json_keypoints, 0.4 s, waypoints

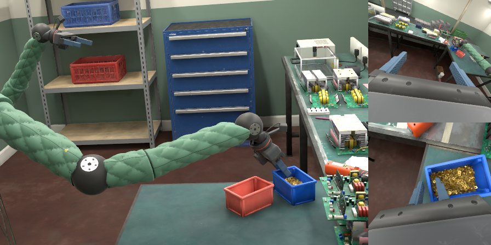R 821 -940 60, 50 -23 -83, -34 -94 6, 30. L 683 80 417, 57 -78 -27, -79 -61 11, 110. Camera -328 -1941 761, 57 76 -32, 78 -62 -8
{"right": {"points": [761.0, -912.3, 160.3, 829.5, -916.5, 58.7, 812.7, -963.4, 61.6]}, "left": {"points": [615.6, 173.5, 448.5, 632.3, 40.3, 423.9, 734.6, 119.2, 409.6]}}

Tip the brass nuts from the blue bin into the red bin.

{"right": {"points": [760.3, -913.7, 175.3, 839.5, -888.5, 72.6, 802.3, -992.7, 78.0]}, "left": {"points": [615.6, 173.4, 448.6, 632.3, 40.2, 424.0, 734.6, 119.1, 409.8]}}
